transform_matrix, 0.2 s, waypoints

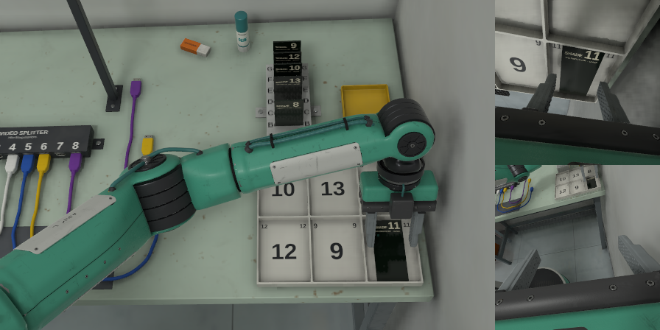R 587 -45 315, -8 83 -55, 99 3 -10, 110. L 630 532 35, 0 -42 -91, 100 -1 0, 58. Camera 450 145 960, -5 50 -87, 100 1 -6
right matrix: 0.065 0.994 -0.083 0.587 0.554 0.033 0.832 -0.045 0.830 -0.099 -0.548 0.315; gripper: 0.110
left matrix: 0.007 1.000 -0.001 0.630 0.906 -0.007 -0.423 0.532 -0.423 0.002 -0.906 0.035; gripper: 0.058

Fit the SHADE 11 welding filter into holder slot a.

right matrix: 0.064 0.995 -0.082 0.586 0.553 0.033 0.833 -0.045 0.831 -0.098 -0.547 0.315
left matrix: -0.003 1.000 0.002 0.630 0.908 0.004 -0.419 0.532 -0.419 0.001 -0.908 0.021
